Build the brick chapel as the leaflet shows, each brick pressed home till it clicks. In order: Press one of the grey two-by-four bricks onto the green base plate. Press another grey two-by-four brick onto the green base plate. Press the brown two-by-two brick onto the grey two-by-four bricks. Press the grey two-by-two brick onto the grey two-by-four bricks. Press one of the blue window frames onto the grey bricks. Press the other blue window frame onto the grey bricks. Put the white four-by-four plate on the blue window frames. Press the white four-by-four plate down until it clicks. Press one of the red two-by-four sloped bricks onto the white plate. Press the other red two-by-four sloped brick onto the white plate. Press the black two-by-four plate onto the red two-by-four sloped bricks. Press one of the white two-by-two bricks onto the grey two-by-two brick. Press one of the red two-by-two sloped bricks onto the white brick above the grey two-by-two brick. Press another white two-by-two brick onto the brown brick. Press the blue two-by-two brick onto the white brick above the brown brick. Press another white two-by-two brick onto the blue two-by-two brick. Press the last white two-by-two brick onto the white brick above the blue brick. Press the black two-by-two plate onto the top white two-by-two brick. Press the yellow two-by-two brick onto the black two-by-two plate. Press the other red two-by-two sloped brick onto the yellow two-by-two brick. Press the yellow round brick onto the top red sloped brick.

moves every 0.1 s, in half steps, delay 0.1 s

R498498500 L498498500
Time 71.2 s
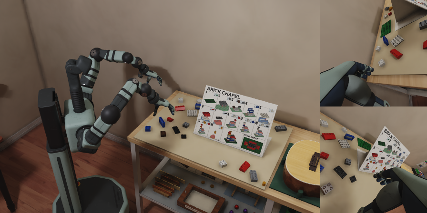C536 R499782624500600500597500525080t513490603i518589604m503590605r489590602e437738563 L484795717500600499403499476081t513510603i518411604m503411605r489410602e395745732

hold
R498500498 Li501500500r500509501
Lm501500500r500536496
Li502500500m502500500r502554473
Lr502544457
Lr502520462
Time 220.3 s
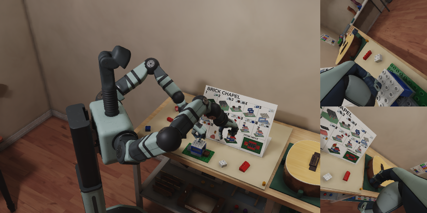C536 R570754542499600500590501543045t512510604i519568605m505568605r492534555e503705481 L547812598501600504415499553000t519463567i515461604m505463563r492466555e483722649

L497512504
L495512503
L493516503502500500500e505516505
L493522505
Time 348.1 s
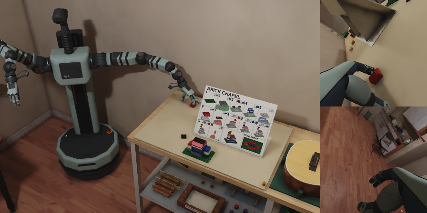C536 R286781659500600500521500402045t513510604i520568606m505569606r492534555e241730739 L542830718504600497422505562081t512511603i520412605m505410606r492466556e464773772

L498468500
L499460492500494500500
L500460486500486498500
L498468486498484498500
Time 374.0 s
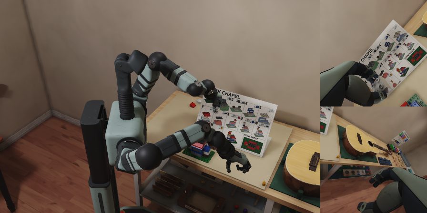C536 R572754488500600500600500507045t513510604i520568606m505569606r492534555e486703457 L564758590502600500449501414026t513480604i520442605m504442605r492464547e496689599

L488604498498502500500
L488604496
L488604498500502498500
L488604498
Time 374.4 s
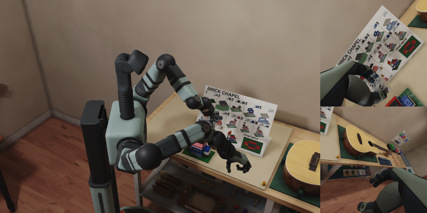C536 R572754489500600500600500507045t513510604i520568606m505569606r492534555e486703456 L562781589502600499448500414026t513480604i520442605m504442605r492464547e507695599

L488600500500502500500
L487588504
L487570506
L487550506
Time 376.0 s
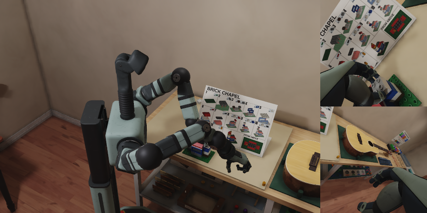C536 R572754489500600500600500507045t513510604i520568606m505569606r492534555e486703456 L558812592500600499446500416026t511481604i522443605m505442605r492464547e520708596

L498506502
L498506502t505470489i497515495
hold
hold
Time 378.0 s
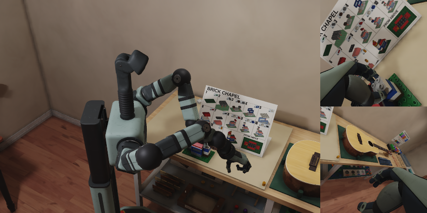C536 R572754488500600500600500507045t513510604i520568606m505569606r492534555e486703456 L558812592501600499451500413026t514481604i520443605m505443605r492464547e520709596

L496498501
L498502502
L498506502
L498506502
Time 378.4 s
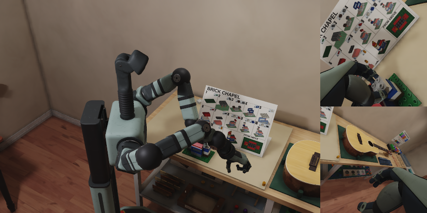C536 R572754488500600500600500507045t513510604i520568606m505569606r492534555e486703456 L557812592501600499449500414026t515481604i520442605m504443605r492464547e520709596

hold
L497502504
Lt501470488i498517494
hold
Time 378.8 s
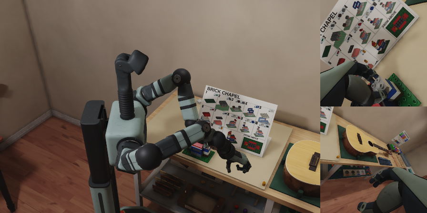C536 R572754488500600500600500507045t513510604i520568606m505569606r492534555e486703456 L558813592502600499449500414026t515481604i520443605m504443605r492464547e520709596

hold
L498506502
L496510501
L496512501
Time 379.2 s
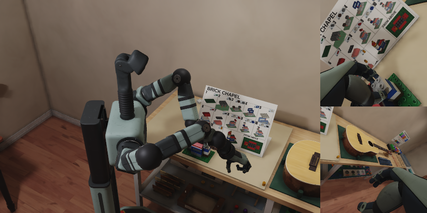C536 R572754488500600500600500507045t513510604i520568606m505569606r492534555e486703456 L558813592502600499449500414026t513481604i521443605m505443605r492464547e521710596

L496514501
L496516501
L496516501
L494516501
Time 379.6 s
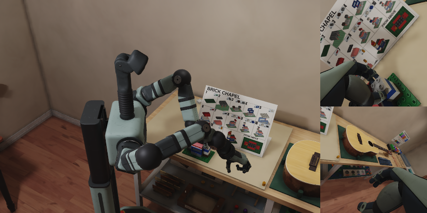C536 R572754488500600500600500507045t513510604i520568606m505569606r492534555e486703457 L558814592502600499449500414026t513481604i521443605m505443605r492464547e521710595

hold
hold
L498506502t502476493i498512497m500510497
L500498502500500500500t501492498i499504499m500503499
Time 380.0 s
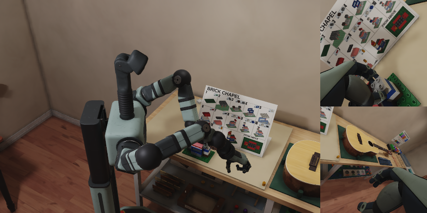C536 R572754488500600500600500507045t513510604i520568606m505569606r492534555e486703457 L558814592502600499449500414026t513481604i521443605m505443605r492464547e521710595

L500498502t500501500i500499500m499500500
Lm500499500
Li500499500
L498496502t500499500i500499500m500499500
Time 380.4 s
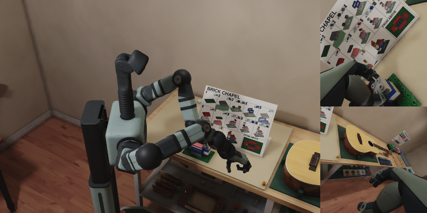C536 R572754489500600500600500507045t513510604i520568606m505569606r492534555e486703457 L558814592502600499449500414030t512484604i520442605m505442605r492464547e521710595

L498484502t500502500i500497500m500497500
L499466506t500506500i500493500m500493500r500501503
L503442519498502500500t500508500i500491500m500490500r500502505e479464535
L509424534500504500500t500505500m501493500r500502505
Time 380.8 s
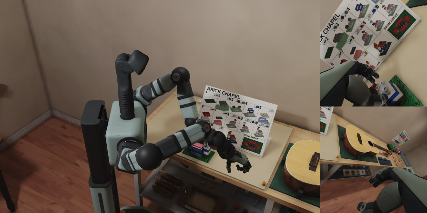C536 R572754488500600500600500507045t513510604i520568606m505569606r492534555e486703456 L559806594503600499449500414041t512489604i520435605m505435605r492465549e517705599

L515418549500506500500t500502500r500501505
L520416558500506500500r500500504
L523416560500506500500t500499500
L525416560500506500500r500500502
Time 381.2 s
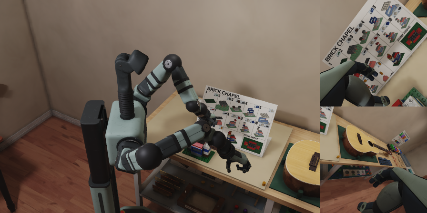C536 R572754489500600500600500507045t513510604i520568606m505569606r492534555e486703456 L563788605502600498445500417046t512491604i520432605m505431605r492466554e508694611

L523414560500506500500
L521414560502506500500
L521416560502508500500
L523414562500508500500
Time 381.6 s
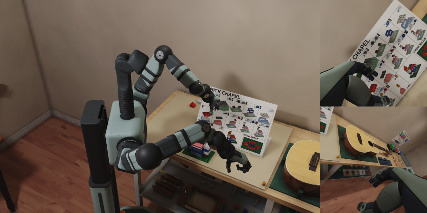C536 R572754489500600500600500507045t513510604i520568606m505569606r492534555e486703456 L569769618502600499440500420046t512490604i520432605m505431605r492466556e497689621

L523418564500506500500
L522422568502506500500
L521430578502508500500
L518440586500508500500
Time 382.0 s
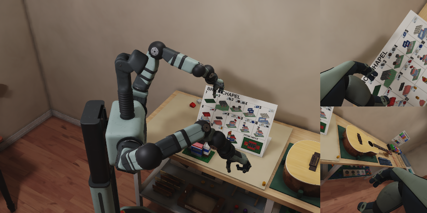C536 R572754489500600500600500507045t513510604i520568606m505569606r492534555e486703456 L574752634502600499436500423046t512490604i520432605m505431605r492466556e491687626

L512456595500506500500
L509468602500506500500
L505482604500508500500
L502492606502508500500
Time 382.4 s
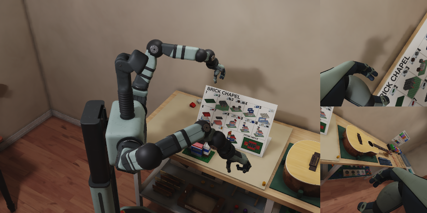C536 R572754489500600500600500507045t513510604i520568606m505569606r492534555e486703456 L577744655501600498432499427046t512490604i520432605m505431605r492466556e490689635

L500498605502506500500e507524548
L500500607500506500500
L500500607500506500500
L500500605502506498500
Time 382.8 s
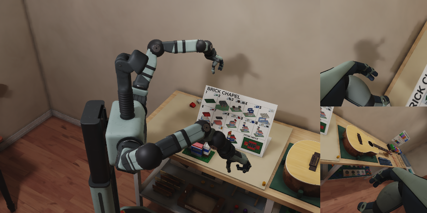C536 R572754489500600500600500507045t513510604i520568606m505569606r492534555e486703456 L577744679501600498428499431046t512490604i520432605m505431605r492466556e491694644

L500502605502506498500
L498504605500508500500
L497516601500508500500
L493532598502508500500
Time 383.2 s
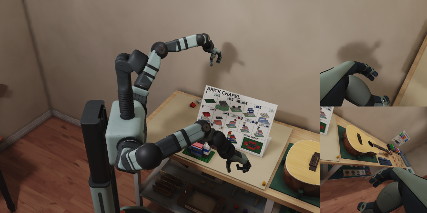C536 R572754489500600500600500507045t513510604i520568606m505569606r492534555e486703456 L577746702501600498424499435046t512490604i520432605m505431605r492466556e497702652

L485554585502508500500
L480572566500508498500
L475586543500508498500
L472594524502508500500
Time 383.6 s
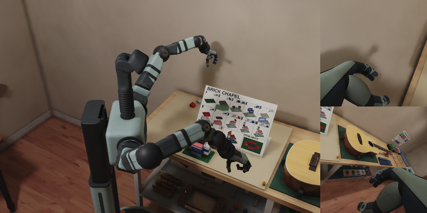C536 R572754489500600500600500507045t513510604i520568606m505569606r492534555e486703456 L574762718500600499420500440046t512490604i520432605m505431605r492466556e495711662

L474598514502506500500
L474600510500506500500
L472600510500506500500
L472602510500506500500
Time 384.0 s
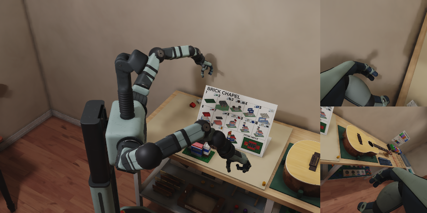C536 R572754489500600500600500507045t513510604i520568606m505569606r492534555e486703456 L568784721500600499417499444046t512490604i520432605m505431605r492466556e490718670

L473598508500508498500
L473598508500508500500
L473598508500506500500e492556527
L474594508500506500500
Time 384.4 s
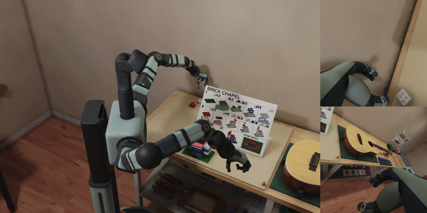C536 R572754489500600500600500507045t513510604i520568606m505569606r492534555e486703456 L563807724500600499414499448046t512490604i520432605m505431605r492466556e487729677

R498500498 L485566504
L492538501
L496514497
hold
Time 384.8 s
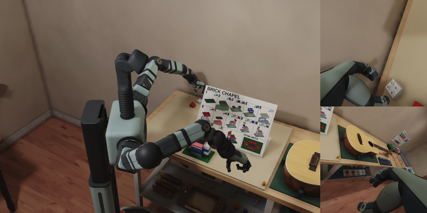C536 R572754489500600500600500507045t513510604i520568606m505569606r492534555e486703456 L561818724500600499413499450046t512490604i520432605m505431605r492466556e487735678

hold
hold
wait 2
L499496496
L499496494
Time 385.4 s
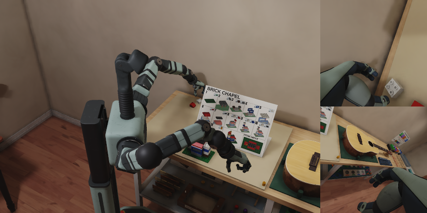C536 R572754489500600500600500507045t513510604i520568606m505569606r492534555e486703456 L561818724500600499414500450046t512490604i520432605m505431605r492466556e487735678

hold
hold
hold
L499512496
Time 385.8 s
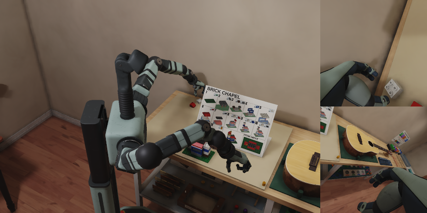C536 R572754489500600500600500507045t513510604i520568606m505569606r492534555e486703456 L561817724500600499414500450046t512490604i520432605m505431605r492466556e487735678

L501528492502500498500
L503538492
L501542492
L501534494
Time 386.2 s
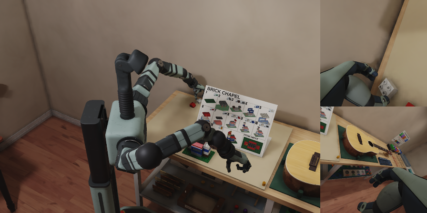C536 R572754489500600500600500507045t513510604i520568606m505569606r492534555e486703456 L562826723500600500414500450046t512490604i520432605m505431605r492466556e490739679

L498522498
L498508498
hold
hold
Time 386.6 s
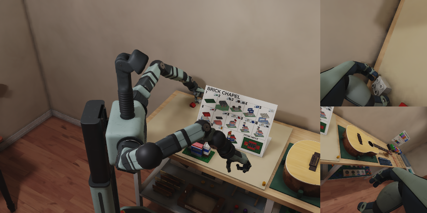C536 R572754489500600500600500507045t513510604i520568606m505569606r492534555e486703456 L562829723501600500414501450046t512490604i520432605m505431605r492466556e491741679

Lt500498500i499502500m500502500
L498496498500500502500t500495500i499505500m500505500
Lt500495500
Lt500495500i500505500m500505500
Lt500496500i500505500m500505500
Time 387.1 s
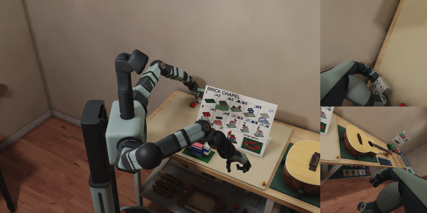C536 R572754489500600500600500507045t513510604i520568606m505569606r492534555e486703456 L562829723500600500414500450036t512485604i520437605m505436605r492466556e491741678

L496496499t500496500i500505500m500505500
L496482499t500496500i500505500m500505500
L498462498t500499500i500505500m500505500
L505436495500498498500t501495499i500502499m500502499
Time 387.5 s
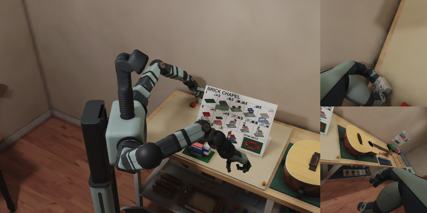C536 R572754489500600500600500507045t513510604i520568606m505569606r492534555e486703456 L562825723500600500414500450029t512483605i520442605m505441606r492466556e490738678

L509418493t502483496i499506498m500506497r500500498
L514404488500496500500t503471490i499511496m499511495
L520394487502494500500t503470489i498514496m499513495r500500497
L524392485500492500500i498515496m499515495
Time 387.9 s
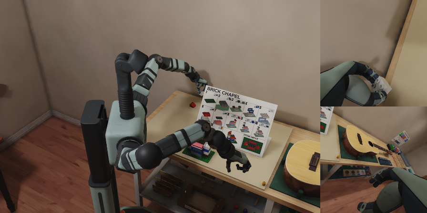C536 R572754489500600500600500507045t513510604i520568606m505569606r492534555e486703456 L566805721501600500415501447026t513480604i520442605m505442605r492466553e488727675

L526392486500492500500i498516496r500500498e514454472
L524392485500492500500r500500498e519458470
L522392487500492502500i499516495r500500498e523460465
L524392485500494500500
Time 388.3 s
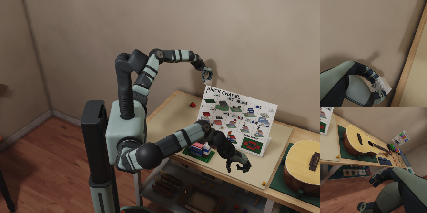C536 R572754489500600500600500507045t513510604i520568606m505569606r492534555e486703456 L572782718500600500419500442026t513480604i519442605m505442605r492466551e492717669

L525392482500494500500t502471489r500500498
L523398471500492500500
L521404457500492500500
L516418436500490500500r500499498
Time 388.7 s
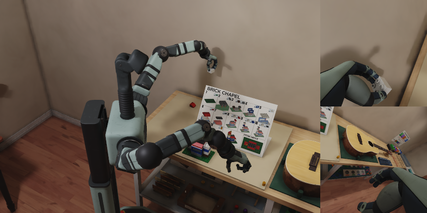C536 R572754489500600500600500507045t513510604i520568606m505569606r492534555e486703456 L577759712500600500422500437026t512480604i520442605m505442605r492466549e497709659

L513436415502490500500
L507460400502492500500
L500480393500492500500
L496492392500492500500r500499499
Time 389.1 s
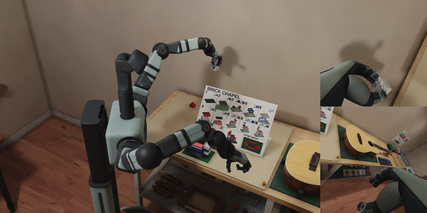C536 R572754489500600500600500507045t513510604i520568606m505569606r492534555e486703456 L580750694500600501426501433026t512480604i520442605m505442605r492465547e496701651

L496500390500492500500
L494508392498494500500
L492516392498494500500
L487524395500492500500
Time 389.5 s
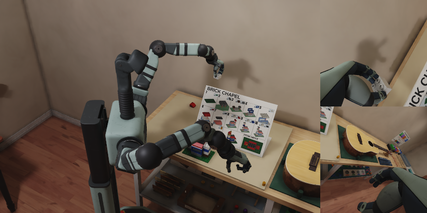C536 R572754489500600500600500507045t513510604i520568606m505569606r492534555e486703456 L579752667500600500431501428026t512480604i520442605m505442605r492464547e493693642

L483532398500492500500
L480538402498494502500
L478546404498494502500e518498472
L477552408500492500500e525502471
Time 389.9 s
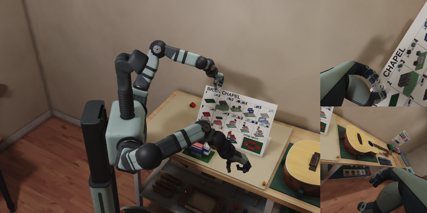C536 R572754489500600500600500507045t513510604i520568606m505569606r492534555e486703456 L575761645500600500435500424026t512480604i520442605m505442605r492464547e494691635

L477554410500492500500
L477554410498494500500
L475554409498494500500
L477554412500494500500
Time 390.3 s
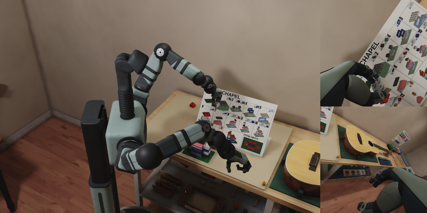C536 R572754489500600500600500507045t513510604i520568606m505569606r492534555e486703456 L571772627500600500439500421026t512480604i520442605m505442605r492464547e499691628

L477554412500492500500
L475554409498492500500
L475556409498494500500
L477556412500494500500
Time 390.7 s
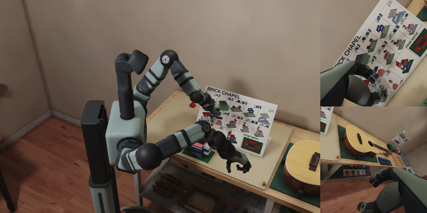C536 R572754488500600500600500507045t513510604i520568606m505569606r492534555e486703456 L565786604500600501443501418026t512480604i520442605m505442605r492464547e509695611

L476556418500492500500
L477560440498494500500
L478560468
L485550490
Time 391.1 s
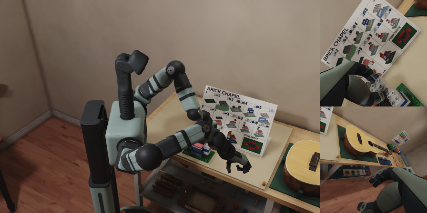C536 R572754488500600500600500507045t513510604i520568606m505569606r492534555e486703456 L561799590500600501447500415026t512480604i520442605m505442605r492464547e515702599

L491534503
L493516505
hold
hold
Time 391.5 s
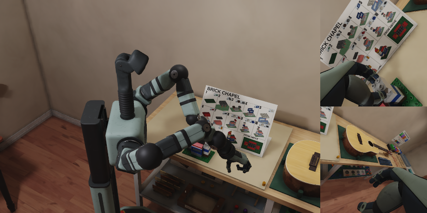C536 R572754489500600500600500507045t513510604i520568606m505569606r492534555e486703456 L560804590500600500447500415026t512480604i520442605m505442605r492464547e517705598

hold
hold
hold
L499500504
L499500506
